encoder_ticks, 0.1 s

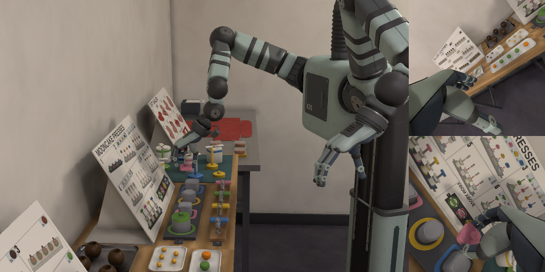R joints 119 27 43 119 53 28 6, 495 -175 106, 0 0 -100, 98 -19 0, 35, tips 13 13 105, 20 61 105, 5 61 105, -8 36 47. L joints 157 11 -82 126 -62 -16 -48, 308 471 273, 0 0 -100, -100 0 0, 81, tips 13 10 103, 18 -89 104, 3 -89 105, -11 -90 102. Torso joints 807. Base. Camera 805 1329 625, -23 -94 -26, -97 25 -2
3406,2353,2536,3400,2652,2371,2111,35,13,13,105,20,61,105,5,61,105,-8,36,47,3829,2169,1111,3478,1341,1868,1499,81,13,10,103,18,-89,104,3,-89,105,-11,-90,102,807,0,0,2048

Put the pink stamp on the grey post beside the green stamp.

3348,2214,2590,3310,2719,2340,2236,20,14,32,101,19,51,104,5,52,102,-8,35,48,3829,2170,1111,3478,1341,1869,1498,81,13,10,103,18,-89,104,3,-89,105,-11,-90,102,807,0,0,2048
